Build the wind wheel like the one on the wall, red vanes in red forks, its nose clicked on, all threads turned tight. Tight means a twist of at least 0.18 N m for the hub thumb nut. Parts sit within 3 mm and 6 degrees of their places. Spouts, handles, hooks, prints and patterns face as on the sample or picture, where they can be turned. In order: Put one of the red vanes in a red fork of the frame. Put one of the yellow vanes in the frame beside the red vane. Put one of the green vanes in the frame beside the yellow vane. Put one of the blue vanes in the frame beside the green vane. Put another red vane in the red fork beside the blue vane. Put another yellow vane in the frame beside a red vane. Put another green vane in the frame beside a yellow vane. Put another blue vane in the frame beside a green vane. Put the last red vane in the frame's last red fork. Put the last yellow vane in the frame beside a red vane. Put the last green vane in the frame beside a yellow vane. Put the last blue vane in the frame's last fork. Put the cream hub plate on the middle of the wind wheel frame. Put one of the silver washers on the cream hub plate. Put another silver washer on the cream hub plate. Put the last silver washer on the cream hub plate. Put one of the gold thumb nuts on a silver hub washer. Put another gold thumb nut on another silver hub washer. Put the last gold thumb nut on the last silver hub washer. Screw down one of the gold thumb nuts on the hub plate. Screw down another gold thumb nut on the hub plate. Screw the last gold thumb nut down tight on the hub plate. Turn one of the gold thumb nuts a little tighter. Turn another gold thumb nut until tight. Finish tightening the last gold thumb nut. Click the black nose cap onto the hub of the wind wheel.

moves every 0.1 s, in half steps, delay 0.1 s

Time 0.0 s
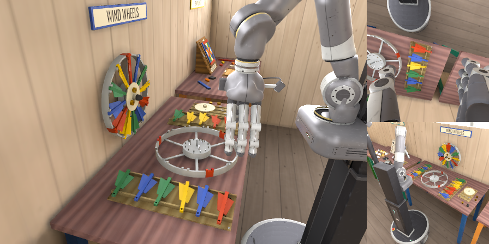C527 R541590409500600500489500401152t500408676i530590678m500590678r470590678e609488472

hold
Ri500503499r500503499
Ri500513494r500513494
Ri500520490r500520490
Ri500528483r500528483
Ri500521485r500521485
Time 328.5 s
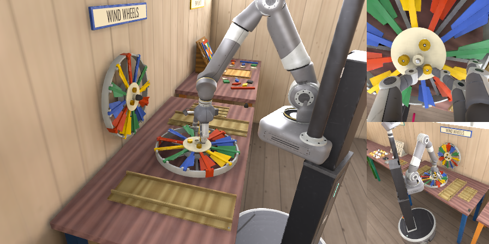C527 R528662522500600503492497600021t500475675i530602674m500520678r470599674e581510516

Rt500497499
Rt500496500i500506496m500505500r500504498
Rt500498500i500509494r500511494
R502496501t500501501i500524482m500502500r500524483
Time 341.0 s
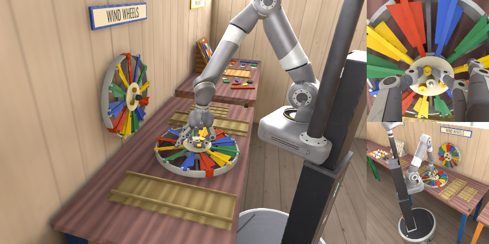C527 R523662507498600501401498513018t500477674i530601674m500518677r470595676e579512521

Ri500496502
Ri500494503
hold
hold
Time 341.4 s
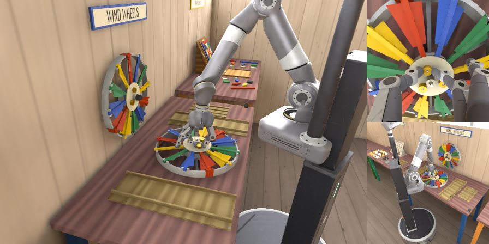C527 R523662507498600501401498512018t500477674i530598675m500518677r470595676e579512521

hold
hold
hold
hold
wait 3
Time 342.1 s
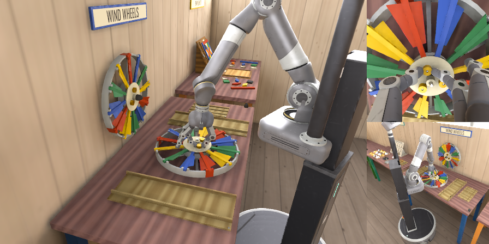C527 R523662507498600501401498512018t500477674i530596676m500518677r470595676e579512521

hold
R500500500499522502500
R500500500499542502500
R500500500500548500500
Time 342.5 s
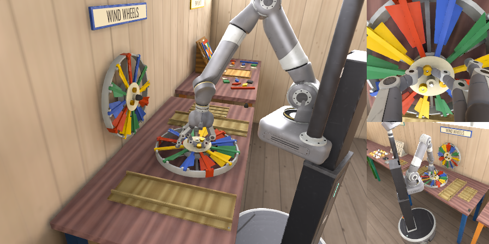C527 R523662507497600501402497519018t500477674i530596676m500518677r470595676e579512521

R500500500500544500500
R500500500500528500500
hold
hold
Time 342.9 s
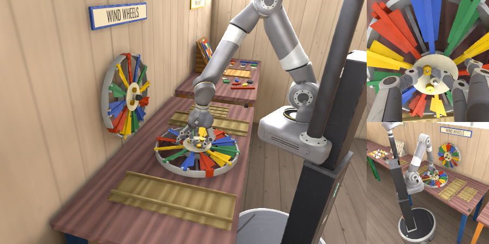C527 R523662507498600501411497546018t500477674i530596676m500518677r470595676e579511518

hold
hold
Rt500520492i500499500m500468484
Rt500507498m500488496
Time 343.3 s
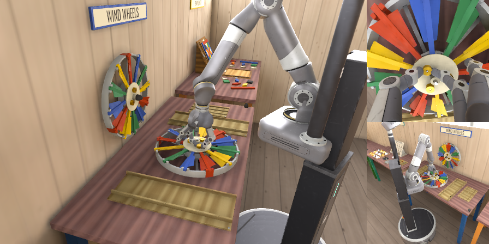C527 R523662507498600501412498547018t500477674i530596676m500518677r470595676e579511517

Rt500499500i500501500m500501500
Rt500498500i500501500m500502500
Rt500497500m500503500
hold
